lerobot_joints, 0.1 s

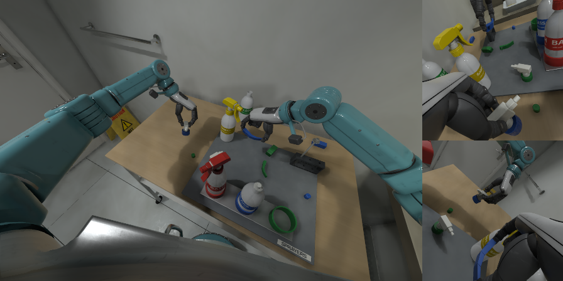R joints 62 36 -57 106 67 -64 -6, 496 -68 1008, 10 7 -99, 45 89 11, 48, tips 15 3 124, 15 87 125, 6 44 63. L joints 75 30 -66 54 100 -85 -52, 542 209 957, -29 6 -96, -24 96 13, 13, tips 16 -32 124, 22 -60 125, 4 -59 125. Torso joints 348. Base. Camera 129 15 1397, 61 12 -78, 20 -98 0
{"right_j1.pos": 62.0, "right_j2.pos": 35.5, "right_j3.pos": -56.5, "right_j4.pos": 105.6, "right_j5.pos": 67.2, "right_j6.pos": -64.4, "right_j7.pos": -6.0, "right_grip.pos": 50, "right_thumb_x.pos": 14.9, "right_thumb_y.pos": 3.1, "right_thumb_z.pos": 124.3, "right_index_x.pos": 15.5, "right_index_y.pos": 86.9, "right_index_z.pos": 125.5, "right_middle_x.pos": 6.5, "right_middle_y.pos": 44.4, "right_middle_z.pos": 62.8, "left_j1.pos": 75.0, "left_j2.pos": 30.4, "left_j3.pos": -65.5, "left_j4.pos": 53.7, "left_j5.pos": 99.9, "left_j6.pos": -84.6, "left_j7.pos": -51.8, "left_grip.pos": 14, "left_thumb_x.pos": 16.1, "left_thumb_y.pos": -31.6, "left_thumb_z.pos": 124.2, "left_index_x.pos": 21.6, "left_index_y.pos": -60.5, "left_index_z.pos": 125.1, "left_middle_x.pos": 4.0, "left_middle_y.pos": -59.4, "left_middle_z.pos": 125.3, "t1.pos": 347.5, "forward.pos": 0.0, "left.pos": 0.0, "turn_left.pos": 0.0}

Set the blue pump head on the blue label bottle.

{"right_j1.pos": 64.9, "right_j2.pos": 36.4, "right_j3.pos": -54.7, "right_j4.pos": 114.9, "right_j5.pos": 57.8, "right_j6.pos": -68.0, "right_j7.pos": 6.5, "right_grip.pos": 34, "right_thumb_x.pos": 16.1, "right_thumb_y.pos": 15.9, "right_thumb_z.pos": 124.3, "right_index_x.pos": 16.0, "right_index_y.pos": 74.1, "right_index_z.pos": 124.5, "right_middle_x.pos": 6.5, "right_middle_y.pos": 44.5, "right_middle_z.pos": 62.8, "left_j1.pos": 76.5, "left_j2.pos": 30.1, "left_j3.pos": -65.8, "left_j4.pos": 54.2, "left_j5.pos": 99.3, "left_j6.pos": -85.2, "left_j7.pos": -41.1, "left_grip.pos": 0, "left_thumb_x.pos": 17.2, "left_thumb_y.pos": -42.7, "left_thumb_z.pos": 121.2, "left_index_x.pos": 20.3, "left_index_y.pos": -53.1, "left_index_z.pos": 123.3, "left_middle_x.pos": 4.7, "left_middle_y.pos": -54.8, "left_middle_z.pos": 123.7, "t1.pos": 347.5, "forward.pos": 0.0, "left.pos": 0.0, "turn_left.pos": 0.0}
